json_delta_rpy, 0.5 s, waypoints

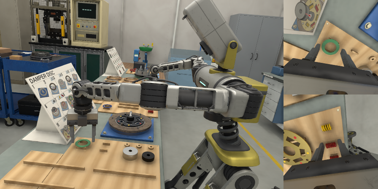R 271 -510 18, 0 0 -100, -100 9 0, 45. L 593 107 33, 0 0 -100, -98 -19 0, 68. Base. Camera 412 813 457, -5 -95 -30, -100 3 8

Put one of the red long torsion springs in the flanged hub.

{"right": {"position": {"x": -0.4, "y": 0.3, "z": -0.9}, "grip": 0.26}, "left": {"position": {"x": -0.1, "y": -0.1, "z": 0.0}}}
